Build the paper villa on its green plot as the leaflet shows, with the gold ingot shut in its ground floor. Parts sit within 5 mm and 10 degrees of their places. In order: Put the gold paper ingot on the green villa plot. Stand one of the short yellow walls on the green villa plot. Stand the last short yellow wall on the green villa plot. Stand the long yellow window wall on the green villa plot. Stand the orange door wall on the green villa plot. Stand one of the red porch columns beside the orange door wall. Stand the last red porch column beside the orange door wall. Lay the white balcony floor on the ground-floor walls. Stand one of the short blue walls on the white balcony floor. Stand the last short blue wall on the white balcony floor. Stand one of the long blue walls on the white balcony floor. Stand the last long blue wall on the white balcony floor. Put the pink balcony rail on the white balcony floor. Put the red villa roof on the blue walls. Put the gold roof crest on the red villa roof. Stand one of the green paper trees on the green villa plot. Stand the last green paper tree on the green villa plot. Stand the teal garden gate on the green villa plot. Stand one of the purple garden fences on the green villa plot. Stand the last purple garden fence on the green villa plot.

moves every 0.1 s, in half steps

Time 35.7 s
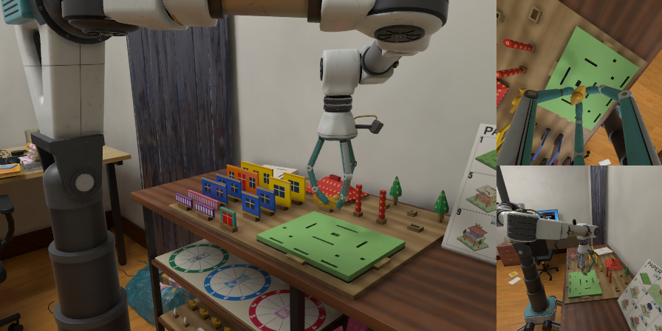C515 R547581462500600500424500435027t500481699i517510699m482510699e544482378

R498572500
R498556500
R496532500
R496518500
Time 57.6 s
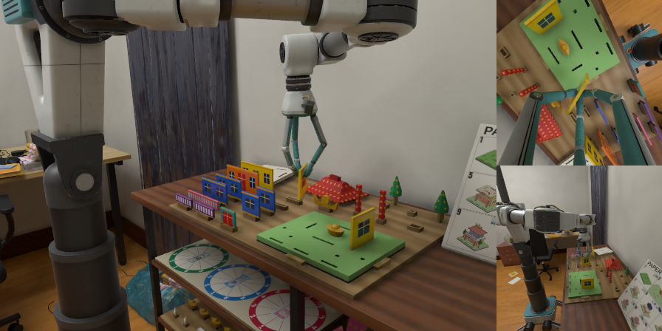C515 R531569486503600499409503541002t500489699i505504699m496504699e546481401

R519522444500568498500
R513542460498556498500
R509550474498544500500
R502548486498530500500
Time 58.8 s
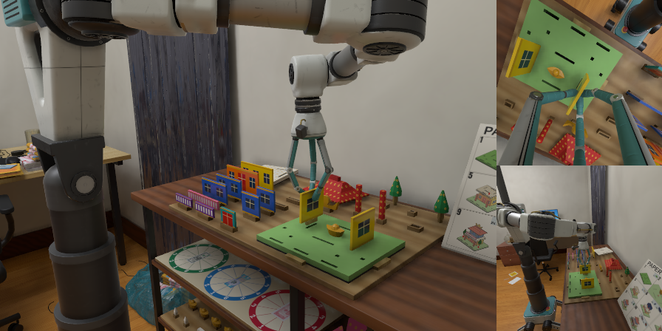C515 R535581477503600497436504576003t500489699i505504699m496504699e546486395

R496498500
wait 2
R496502500500502498500
R494504500500502496500m510494496
R494506500500502496500
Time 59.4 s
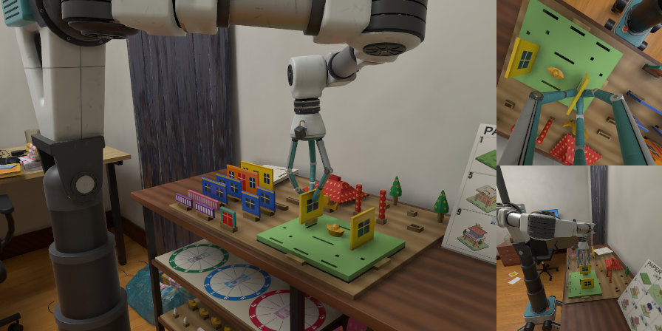C515 R535582477504600497436505577002t500489699i505504699m496504699e546486395

R494508500500502496500
R496510500i490493495m509493496
R496510502t500509496
R496506502
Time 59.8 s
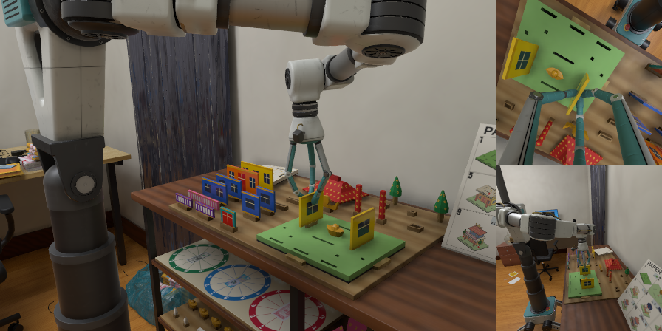C515 R535584477506600497437506577002t500489699i505504699m496504699e546487396

Rt500509497
hold
hold
R498506500
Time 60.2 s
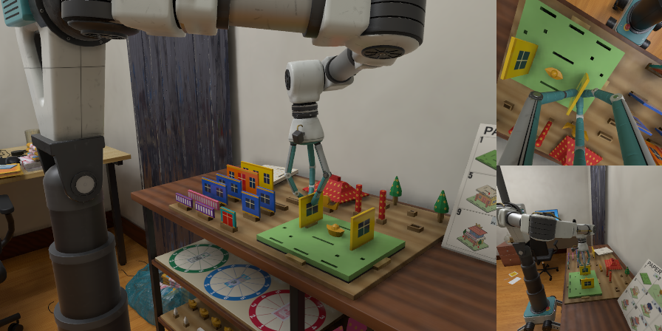C515 R534584477506600497437506577002t500489699i505504699m496504699e546487396

R498512500t500507498i493495497m507495497
R498512500t500502499i498498499m502498499
Rt500499500i501500500m499500500
Rt500499500i501501500m499501500
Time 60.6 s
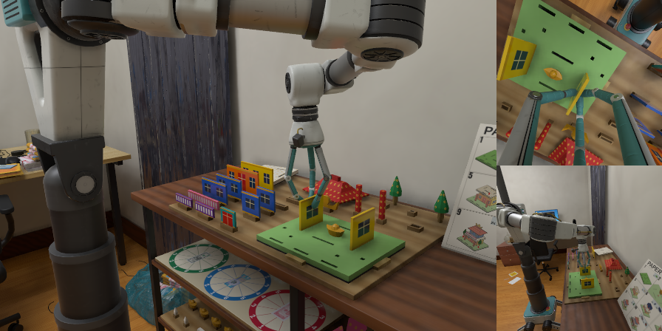C515 R534586477506600497437506577005t500488699i506505699m494505699e546488396

Rt500498500i502501500m498501500
Rt500498500i502501500m498501500
Rt500495500i506503500m494503500
Rt500496500i506503500m494503500
Rt500499500i505502500m494502500
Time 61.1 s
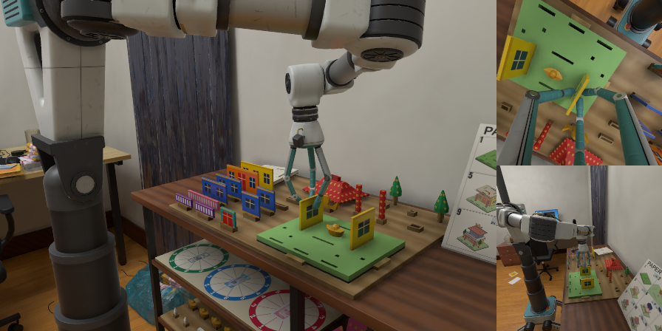C515 R535586477506600497437506577016t500483699i511507699m489508699e546488396

Ri503501500
hold
hold
R496480500
R496458500t500499500i501500500m499501500
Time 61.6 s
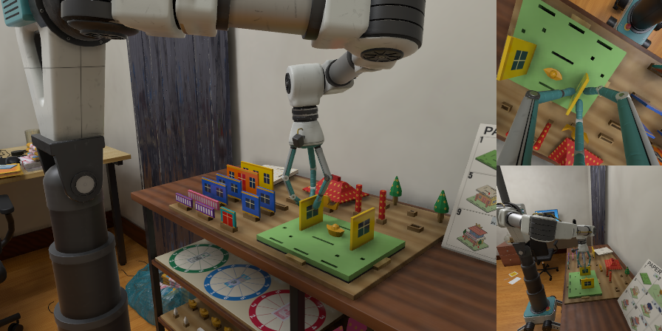C515 R534586477506600497437506577019t500484699i514508699m486508699e546488396

R498422500
R496396504500498500500
R489380520498490500500t500499500e504446502
R481384542498476502500e501450532
